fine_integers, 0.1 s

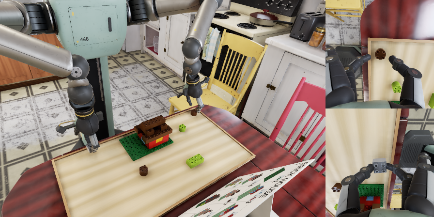R 469 -172 820, 0 0 -100, -100 -8 0, 25, tips 0 -22 144, 23 91 139, 0 21 146, -23 92 137. L 462 338 819, 1 24 -97, 100 -3 0, 43, tips 0 31 145, 23 -101 131, 0 -29 147, -23 -103 129. Base. Camera 1050 -279 1411, -65 47 -60, 55 83 7
46941,-17197,81958,-23091,21218,4,2490,0,-2197,14426,2303,9060,13886,0,2064,14595,-2303,9249,13738,46225,33772,81887,-21292,-20580,-2624,4291,0,3137,14491,2303,-10107,13060,0,-2923,14654,-2303,-10252,12893,0,0,0

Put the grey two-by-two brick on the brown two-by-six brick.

47445,-14471,86188,-23015,21342,-4,993,0,231,13367,2303,8760,14086,0,-1464,12744,-2303,8549,14138,46212,33792,81888,-21301,-20589,-2612,4288,0,3130,14500,2303,-10353,12820,0,-2920,14648,-2303,-10172,12955,2,12,3
